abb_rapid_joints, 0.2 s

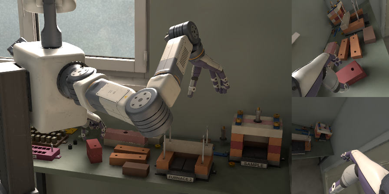R joints 110 89 -76 125 -92 88 -145, 420 -381 491, 0 0 -100, 100 0 0, 96, tips 15 -12 123, 21 106 124, 4 106 125, -13 107 122, -28 104 102. L joints 60 86 -114 134 1 -39 80, 331 303 109, -1 0 -100, -97 23 1, 66, tips 15 -6 124, 23 -87 126, 6 -87 126, -10 -40 66, -22 -39 60. Torso joints 821. Base. Camera -459 -1431 896, 50 81 -30, 85 -53 0
T_ROB_R: MoveAbsJ [109.6,89.4,-75.7,124.8,-91.9,87.6,-144.5], vmax, fine, tool0;
T_ROB_R: g_MoveTo 96.0;
T_ROB_R: Set_thumb [15.0,-12.0,123.1];
T_ROB_R: Set_index [21.1,105.7,124.2];
T_ROB_R: Set_middle [4.0,106.3,125.3];
T_ROB_R: Set_ring [-12.5,106.7,121.6];
T_ROB_R: Set_little [-28.1,104.4,102.2];
T_ROB_L: MoveAbsJ [60.4,86.2,-113.9,133.8,0.6,-39.2,80.2], vmax, fine, tool0;
T_ROB_L: g_MoveTo 66.5;
T_ROB_L: Set_thumb [14.7,-5.9,124.3];
T_ROB_L: Set_index [23.4,-87.3,125.6];
T_ROB_L: Set_middle [6.0,-87.4,125.5];
T_ROB_L: Set_ring [-10.2,-40.4,66.0];
T_ROB_L: Set_little [-21.7,-39.4,59.5];
Set_torso [820.9];
Set_base [0.0,0.0,0.0];

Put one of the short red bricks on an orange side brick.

T_ROB_R: Set_thumb [14.9,-12.0,123.1];
T_ROB_L: MoveAbsJ [58.6,84.6,-114.3,132.5,-3.6,-39.8,84.2], vmax, fine, tool0;
T_ROB_L: g_MoveTo 66.1;
T_ROB_L: Set_thumb [14.7,-5.4,124.3];
T_ROB_L: Set_index [23.3,-87.2,125.6];
T_ROB_L: Set_middle [6.0,-87.2,125.5];
T_ROB_L: Set_ring [-10.2,-40.6,65.8];
T_ROB_L: Set_little [-21.4,-39.4,59.7];
